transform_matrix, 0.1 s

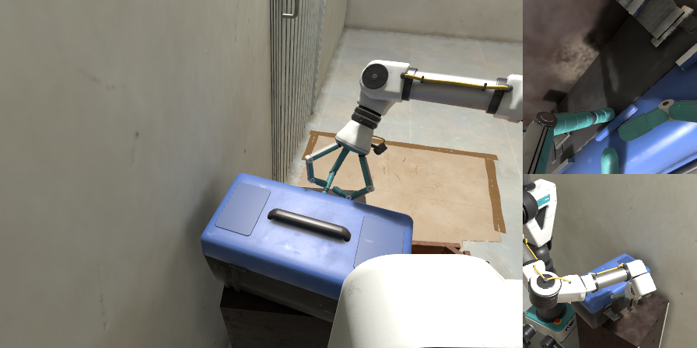R 502 33 123, -45 43 -78, -83 11 54, 9, tips 0 0 199, 14 8 146, -14 8 146. Camera 10 141 722, 70 4 -71, 2 -100 -3
matrix: -0.321 -0.833 -0.451 0.502 -0.897 0.114 0.428 0.033 -0.305 0.542 -0.783 0.123; gripper: 0.009; thumb: 0.000 0.000 0.199; index: 0.014 0.008 0.146; middle: -0.014 0.008 0.146

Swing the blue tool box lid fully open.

matrix: -0.321 -0.833 -0.451 0.500 -0.897 0.115 0.426 0.034 -0.303 0.542 -0.784 0.139; middle: -0.014 0.008 0.145
